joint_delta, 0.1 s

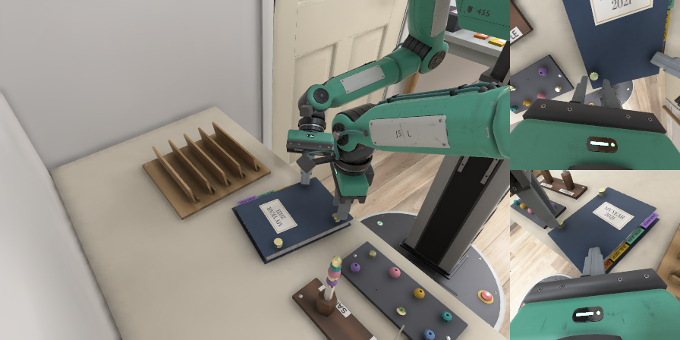R joints -29 1 13 114 58 -55 111, 386 -232 40, 65 52 -56, 62 -78 0, 0. L joints 79 -5 -125 90 76 -56 -117, 410 -109 65, 0 -1 -100, -64 -77 1, 29. Torso joints 767. Base. Camera 851 152 617, -46 -58 -67, -77 64 -2

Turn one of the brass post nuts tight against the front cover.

R501500499497493498504500 L500500500500501500499500 B500500500
